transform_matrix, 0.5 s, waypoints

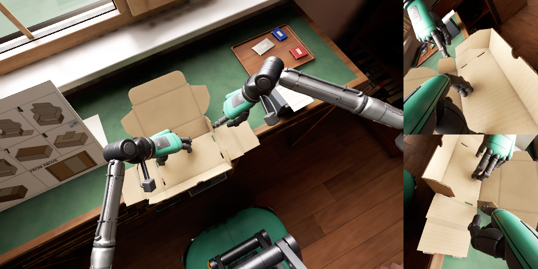R 474 -178 832, -10 -29 -95, 34 89 -31, 0, tips 32 83 87, 16 137 104, 5 40 64, -10 37 59, -21 38 54. L 480 59 796, 0 -1 -100, -8 100 -1, 77, tips 14 0 124, 23 -92 125, 6 -90 124, -10 -41 64, -22 -39 59. Base. Camera 256 43 1476, 34 -12 -93, -45 -89 -5
right matrix: -0.936 0.336 -0.101 0.474 0.351 0.890 -0.290 -0.178 -0.007 -0.307 -0.952 0.832; gripper: 0.000; thumb: 0.032 0.083 0.087; index: 0.016 0.137 0.104; middle: 0.005 0.040 0.064; ring: -0.010 0.037 0.059; little: -0.021 0.038 0.054
left matrix: -0.997 -0.077 0.004 0.480 -0.077 0.997 -0.008 0.059 -0.004 -0.009 -1.000 0.796; gripper: 0.077; thumb: 0.014 0.000 0.124; index: 0.023 -0.092 0.125; middle: 0.006 -0.090 0.124; ring: -0.010 -0.041 0.064; little: -0.022 -0.039 0.059
base: 0.000 0.000 0.000

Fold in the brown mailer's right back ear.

right matrix: -0.916 0.366 -0.166 0.484 0.401 0.848 -0.346 -0.140 0.014 -0.383 -0.924 0.818; index: 0.038 0.144 0.095
left matrix: -0.997 -0.076 -0.006 0.478 -0.076 0.997 -0.001 0.060 0.006 -0.001 -1.000 0.785; thumb: 0.015 -0.001 0.124; index: 0.024 -0.093 0.125; middle: 0.006 -0.092 0.125; little: -0.021 -0.039 0.058
